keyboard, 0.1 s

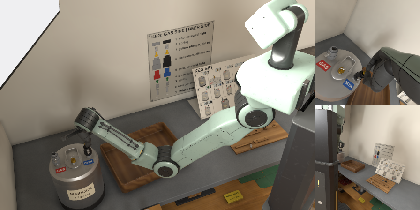R -327 1031 1008, 6 100 5, -42 -2 91, 0, tips 23 46 129, 25 65 131, 8 53 82, -13 50 73. Base. Camera 2115, -2 64 77, 100 3 0

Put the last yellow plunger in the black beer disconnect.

> f3
